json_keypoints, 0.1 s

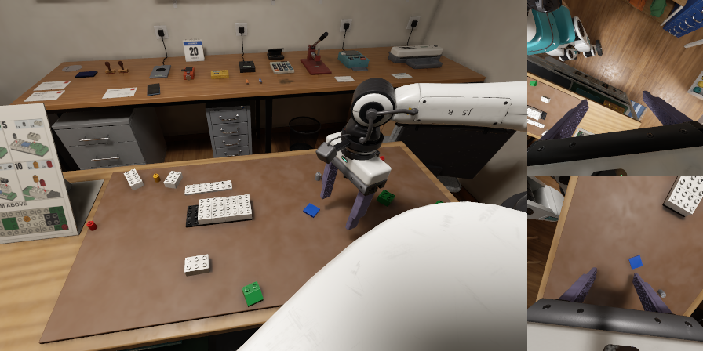R 283 -431 928, 1 0 -100, 95 -32 1, 86. L 332 376 1275, 0 0 -100, 0 100 0, 128. Base. Head -43 43. Camera 131 -56 1371, 54 -50 -68, -68 -73 0
{"right": {"points": [282.4, -430.5, 1047.6, 233.1, -413.8, 927.3, 333.4, -447.4, 928.0]}, "left": {"points": [331.9, 376.2, 1394.9, 331.8, 450.0, 1274.8, 331.9, 302.0, 1275.0]}, "base": [0.0, 0.0, 0.000], "head": [-0.748, 0.752]}

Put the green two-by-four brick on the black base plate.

{"right": {"points": [245.1, -464.9, 1044.7, 194.6, -451.1, 924.5, 296.3, -480.4, 924.9]}, "left": {"points": [331.8, 376.1, 1394.8, 331.8, 450.1, 1274.8, 331.9, 302.1, 1274.8]}}
